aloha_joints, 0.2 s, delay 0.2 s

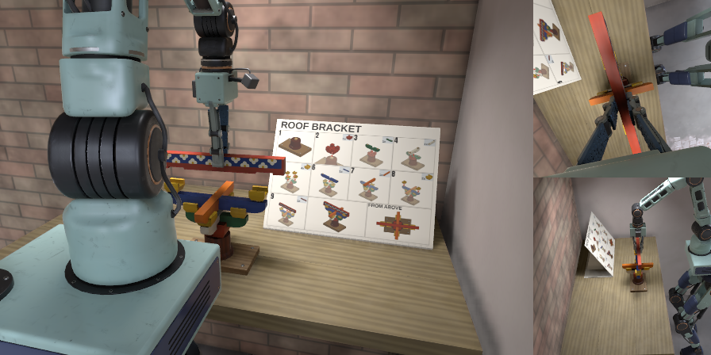R joints -13 10 -12 118 2 53 90, 420 11 269, -1 0 -100, -100 0 1, 19. Torso joints 373. Base. Camera -363 -284 524, 91 22 -35, 24 -97 0
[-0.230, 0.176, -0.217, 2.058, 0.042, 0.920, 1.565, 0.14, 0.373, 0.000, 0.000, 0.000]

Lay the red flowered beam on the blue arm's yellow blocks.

[-0.249, 0.230, -0.199, 2.062, 0.061, 0.860, 1.591, 0.09, 0.373, 0.000, 0.000, 0.000]
